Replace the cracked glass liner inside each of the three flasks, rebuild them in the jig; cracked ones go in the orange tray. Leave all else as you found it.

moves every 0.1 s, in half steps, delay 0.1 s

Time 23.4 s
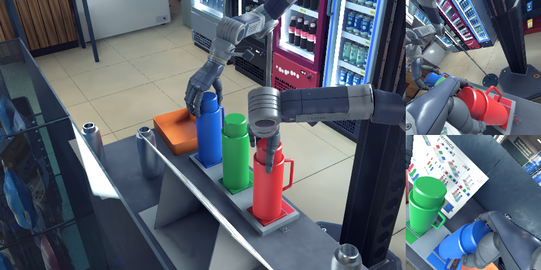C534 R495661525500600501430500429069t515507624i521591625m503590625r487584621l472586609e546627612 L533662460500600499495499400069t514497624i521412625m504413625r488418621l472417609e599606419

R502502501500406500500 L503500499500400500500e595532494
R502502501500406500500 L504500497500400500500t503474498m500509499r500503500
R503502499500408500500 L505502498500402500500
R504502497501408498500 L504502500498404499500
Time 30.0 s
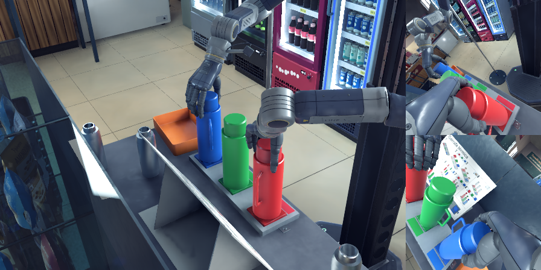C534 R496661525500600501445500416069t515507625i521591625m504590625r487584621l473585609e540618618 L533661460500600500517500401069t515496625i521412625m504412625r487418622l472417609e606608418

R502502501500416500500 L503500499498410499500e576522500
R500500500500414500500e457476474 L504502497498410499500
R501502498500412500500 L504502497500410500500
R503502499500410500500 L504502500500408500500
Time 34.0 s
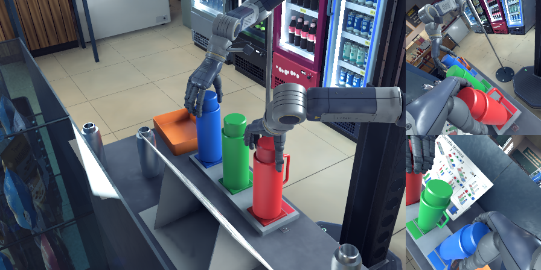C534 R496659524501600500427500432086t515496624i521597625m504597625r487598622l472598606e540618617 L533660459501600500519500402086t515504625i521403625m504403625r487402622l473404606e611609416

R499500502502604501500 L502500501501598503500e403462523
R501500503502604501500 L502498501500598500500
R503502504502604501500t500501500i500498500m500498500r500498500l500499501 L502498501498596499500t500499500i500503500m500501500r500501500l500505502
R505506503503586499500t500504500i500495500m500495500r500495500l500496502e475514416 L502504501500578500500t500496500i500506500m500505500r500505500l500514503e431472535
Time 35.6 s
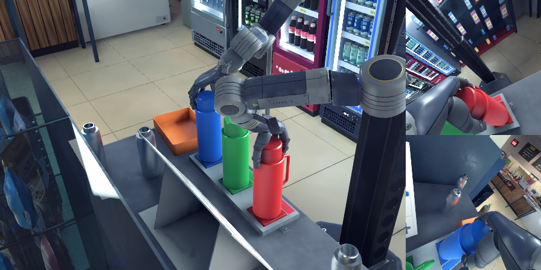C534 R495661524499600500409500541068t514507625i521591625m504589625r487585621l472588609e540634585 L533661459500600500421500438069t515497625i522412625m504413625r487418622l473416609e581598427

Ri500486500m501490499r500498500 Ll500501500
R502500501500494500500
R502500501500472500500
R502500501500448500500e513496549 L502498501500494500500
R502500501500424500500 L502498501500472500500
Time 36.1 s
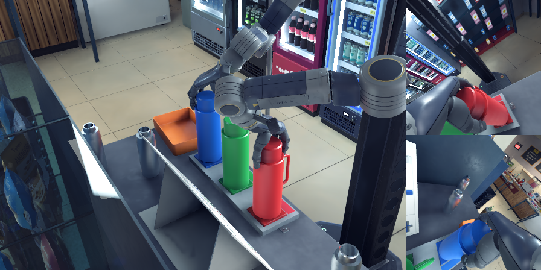C534 R495661524500600500405500532068t515507625i521591625m504589625r487584621l472586609e541634588 L533661459500600500421500438069t515497625i521413625m504413625r487419622l473417609e581597427

R502500501500408500500e519478586 L502498501500446500500
R502500501500404500500 L502500501500422500500
R503500499500402500500e494448587 L503500499500404500500e581532465
R504500497500402500500 L503500499500396500500
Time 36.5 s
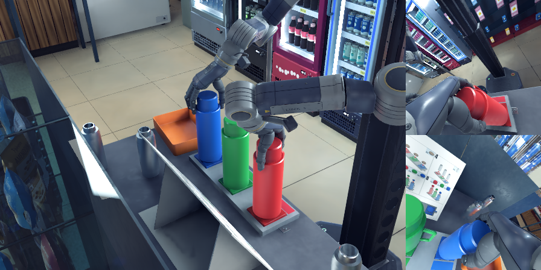C534 R495661524500600500405500468068t515506625i521591625m504589625r487584621l472586609e544629606 L533661460500600500450500414069t515497625i521413625m504413625r487419622l473417609e589602422

R504502500498404499500 L503500499500398500500e599536476
R504502500498408499500 L504500497500404500500
R502502501500412500500 L504500497500408500500e586528494
R503502499500414500500e455454495 L503500499500410500500
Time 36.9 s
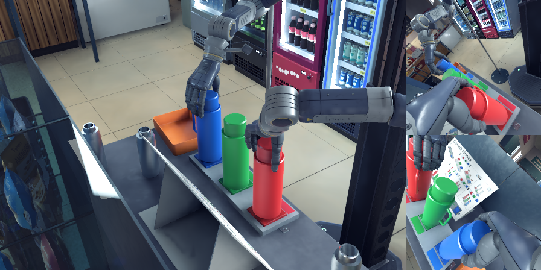C534 R495660525500600500450500413068t515507625i521591625m504589625r487584621l472586609e538613620 L533661460500600500524500403069t514496625i521413625m504413625r487419622l473417609e610609417

R504500497500414500500 L503502499500410500500
R504500496501412498500 L505502498498408499500
R504502496501412498500 L505502498498408499500
R506502496500410500500 L504502500500406500500
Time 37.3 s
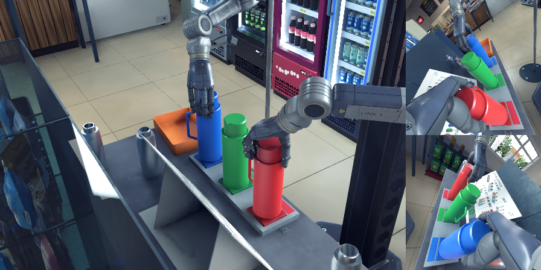C534 R495660525499600500513500401068t515506625i521590625m504589625r487584621l472586609e528605616 L533660460500600500581500441069t514496625i521413625m504413625r487418622l473417609e626615418

R505500498500406500500e445480427 L504502500500402500500
R505500498501404498500 L504502500499400497500t503476498
R506502496501402498500e447470406 L503502499499398497500
R507502499501400498500 L503502499499396497500
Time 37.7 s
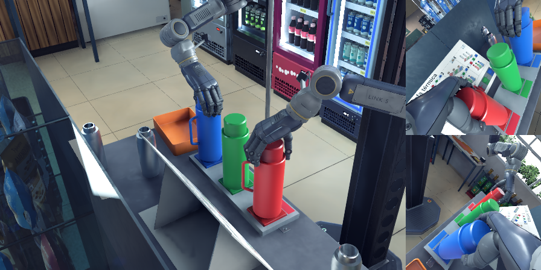C534 R495660525499600499573500432068t515506625i521590625m504589625r487584621l472586609e517601602 L533660460499600501599501510069t514496625i521412625m504413625r487419622l473417609e629628430

R507500499502400501500 L504502500499396497500
R507500499502406501500e474474410 L506502501497402496500e417520550
R506502501503418499500 L507502504497416496500
R504502500503438499500t500515499i500492500m500494499 L507502504498438499500t501486500i499509500m501505500
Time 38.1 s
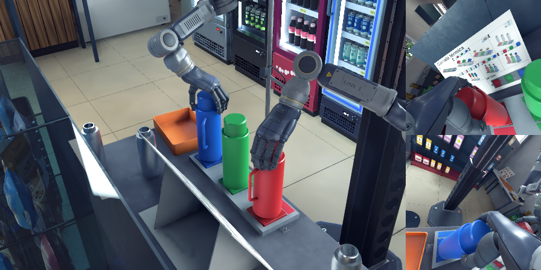C534 R495660524499600499600501499068t515506625i521590625m504589625r487584621l472586609e509595583 L532660459499600501564500577069t516496624i521412625m504413625r487419622l473417609e615637444

R504500500503464499500t500503500i500499500m500499500 L505502503500466500500t500498500i500502500m500501500
R506500501503484499500t500499500i500501500m500501500r500501500l500501500 L504502502501486498500t499501500i500499500m500499500r500499500l500499500
Rt500498500i500503500m500503500r500503500 Lt499502500i500498500m500497500r500497500l500497500
Rt500498500i500504500m500504500r500505500l501501500 Lt500503500i500497500m500496500r500495500l500495500
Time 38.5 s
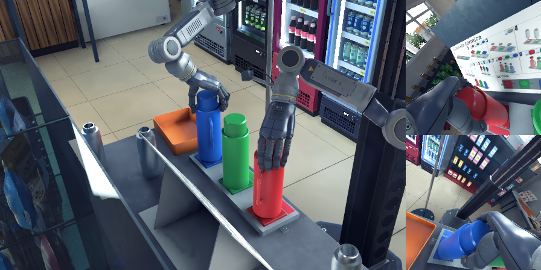C534 R495660524500600499596500529071t515504624i521591625m504589625r487584621l472586609e508593576 L532660459499600500538500593072t516498624i522411625m504412625r487418622l473417609e607637448

Rt500494500i500506500m500506500r500509500l501505499 L504500500t500506500i500493500m500492500r500491500l500492499
Rt500493500i500504500m500506500r500512500l500508498 Lt500505500i499492500m500493500r500486500l500488497
Rl500508497 Li499494500m500495500
Rt500498500l499506497 Li499498500
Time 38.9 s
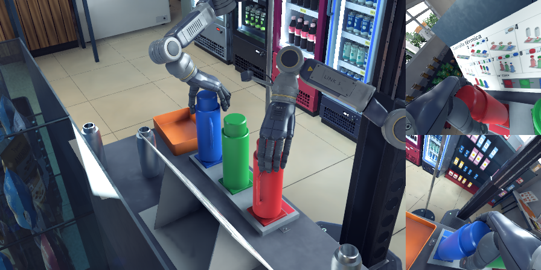C534 R495660524500600500596500529083t515498624i521597625m504595625r487593622l473592608e508593576 L533660460500600500538500593085t516504624i522404625m504405625r487409622l472407608e607637448

Li500501500
R502494501499512502500l499504498 L502494501500512500500t500499500
R504490502499530502500e501498521 L502490501500530500500e518496482
R504492502500558500500e505506543 L502492501500556500500e543498472
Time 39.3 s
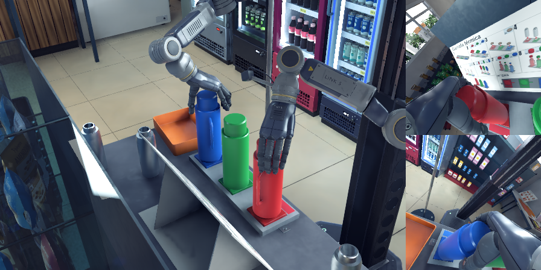C534 R495660524500600500597500526086t515496624i521597625m504597625r487598622l473594607e508593577 L533660459500600500541500591087t515504624i521402625m504403625r487402622l472402606e608637447

R504494502500586500500e516522566 L503496499500582500500e569496465
R504498502498600499500 L504498500500596500500
R504498502498604499500e537532590 L504498502499598502500e569474448
R502498501500604500500 L504498502501598503500
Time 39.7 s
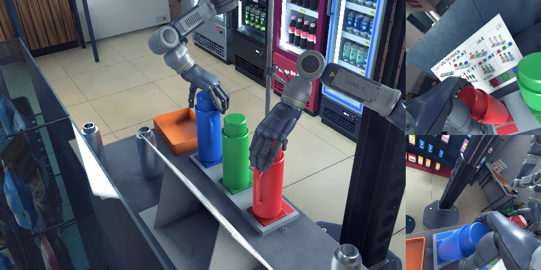C534 R495659524500600500595500468086t515496624i521597625m504597625r487598622l473594607e512598591 L533659459501600500584499555086t515503624i521403625m504403625r487402622l472402606e621635440

R502498501500604500500e552528587 L503498499502598501500
R503500499500604500500 L501500498500598500500
R503500499500604500500e556518571 L501500498500598500500
R502498501498598499500 L501498498503592499500
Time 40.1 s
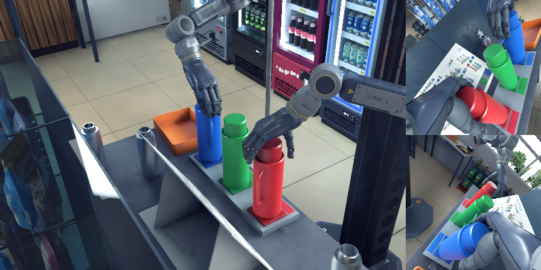C534 R495659525500600501543501410086t515496624i521597625m504597625r487598622l473594607e523604610 L533659460500600499598499483086t515503624i521403625m504403625r487402622l472402606e629623425

R504498502498590499500e550526539 L501496498502584501500
R503500499500588500500e547540517 L500496500502582501500
R503500499500588500500 L499498502502582501500
R503500499500588500500 L499498502502584501500
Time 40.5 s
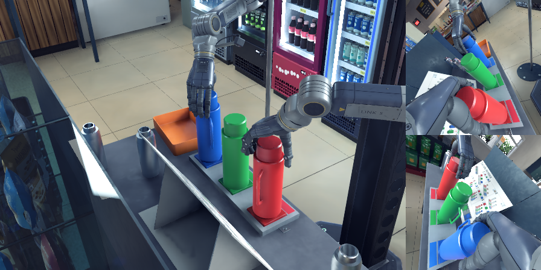C534 R496659524500600500473500404086t515496624i521597625m504597625r487598622l473594607e534609620 L533659459501600499567499425086t515503624i521403625m504403625r487402622l472402606e622611416

R500500500500594500500 L502498501500588500500
R499498502500602500500 L502498501500594500500
R499498502502606501500 L502498501500598500500
R501500503502606501500 L502500501499598502500e402462525
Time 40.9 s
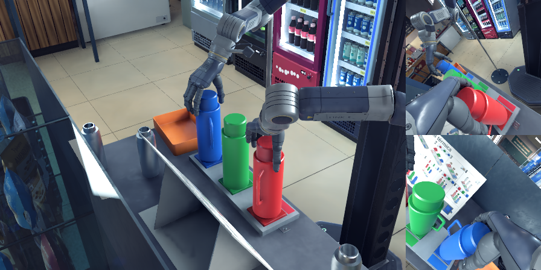C534 R496659524501600499416500445086t515496624i521597625m504597625r487598622l473594607e542623613 L533659459500600500505500400086t515503624i521403625m504403625r487402622l472402606e605606417

R501502503502606501500e480538398 L502500501499598502500
R504502502503600499500t500504500i500495500m500495500r500496500l500495502 L502500501500594500500t500496500i500505500m500504500r500504500l500501501
R504506502503576499500t500505500i500494500m500494500r500495500l500494502 L502502501500572500500t500495500i500506500m500505500l500502501
R505510503503548499500t500505500i500494500r500495500l500494502 L502506501500546500500t499495500i500506500m500505500r500505500l500503501
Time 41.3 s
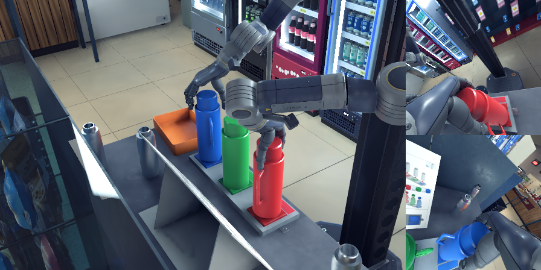C534 R495659524500600499402500521084t515497624i521596625m504596625r487597621l473593608e540633592 L533659459500600500436500423084t516503624i521404625m504404625r487403622l472402606e585599424

R505506503503524499500t500505500i500494500m500495500r500495500l500495500 L504504502500522500500t499495500i500506500m500505500r500505500l500505502
Rt500505500i500499500m500495500r500495500l500496500 Lt500495500i500506500m500505500r500505500l500505502
R504500500m500495500r500495500l500496500 L504500500t499500500i500501500m500505500r500505500l500506501
Ri500496500m500499500r500494500l500501500 Lm500505500r500505500
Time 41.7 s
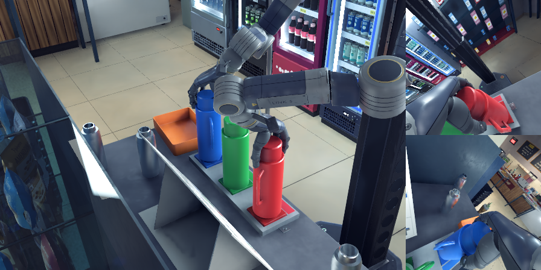C534 R495660524500600500410500543072t515503624i521591625m504590625r487590621l473585609e539634585 L533660459500600500421500439073t515498624i521410625m504410625r487409622l473410609e581598427

R502500501500496500500t500512500i500490500m500497500 Lt500499500i500501500m501500500r500505500l500504500
R502500501500476500500t500522499i500485500m500494500e502496523 Lt501488501i500506501m500501500r500505500
R502500501500452500500t500525498i499485500m500493499 L502500501500496500500t501478499i500511500m500504499
R502500501500426500500t500526498i499483500m501491499r500498500l500498500e520490571 L502500501500476500500t502472498i500515500m500507499e511500492
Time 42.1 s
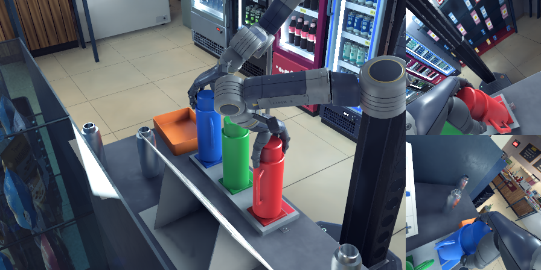C534 R495660524500600500407500536069t516505624i521590625m504589625r487585621l473586609e539634587 L533660459500600500421500438072t515498624i521411625m504412625r487415622l473415609e581598427

R504498502500406500500r500497500 L504500502500452500500t502474498m500508499
R504498502500398500500e512464596 L504500502500426500500i499516499m500509499r500501500l500501500
R504500502500398500500 L504500502500408500500
R504500502500398500500e480428584 L502500501500398500500e591536466
